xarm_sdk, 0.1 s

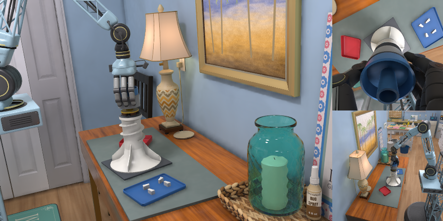R 525 -222 1080, 0 0 -100, -54 -84 0, 86, tips 0 -56 176, 30 46 178, 0 54 178, -30 44 178. Camera -22 -1596 1414, 45 85 -26, 87 -49 -8
arm.set_servo_cartesian([524.9, -221.8, 1079.5, -179.9, 0.0, -32.6])
arm.set_gripper_position(480)
arm.move_thumb(0.0, -55.6, 175.7)
arm.move_index(30.3, 45.9, 177.8)
arm.move_middle(0.0, 53.7, 178.0)
arm.move_ring(-30.3, 43.6, 177.6)

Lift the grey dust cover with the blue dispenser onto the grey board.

arm.set_servo_cartesian([524.8, -204.7, 1101.9, -180.0, 0.1, -31.0])
arm.set_gripper_position(397)
arm.move_thumb(0.0, -18.3, 168.1)
arm.move_index(30.3, 24.5, 174.0)
arm.move_middle(0.0, 26.2, 174.1)
arm.move_ring(-30.3, 25.1, 174.3)
